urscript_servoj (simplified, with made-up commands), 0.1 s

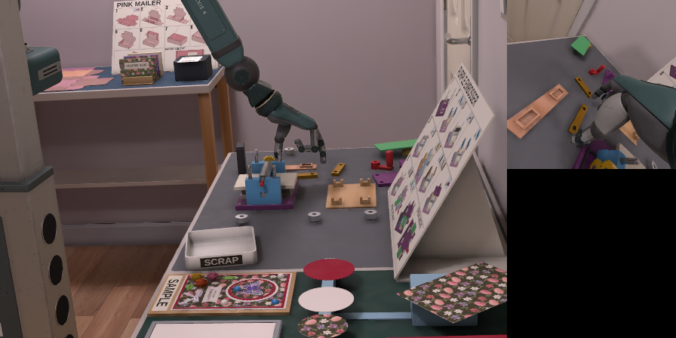R joints 78 64 91 -12 3, 209 -602 43, 3 0 -100, 18 -98 0, 56, tips 15 -2 124, 16 95 125, 6 43 74. Torso joints 755. Base. Camera -1562 -910 591, 93 22 -30, 21 -98 -8
servoj([1.3546, 1.1103, 1.5926, -0.2123, 0.0448])
rq_move(106)
set_thumb([0.015, -0.002, 0.124])
set_index([0.016, 0.095, 0.125])
set_middle([0.006, 0.043, 0.074])
set_torso([0.755])
set_base([0.000, 0.000, 0.0000])

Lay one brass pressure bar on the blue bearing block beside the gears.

servoj([1.3568, 1.1500, 1.5689, -0.2321, 0.0376])
rq_move(107)
set_index([0.016, 0.096, 0.125])
set_base([0.000, 0.000, -0.0004])
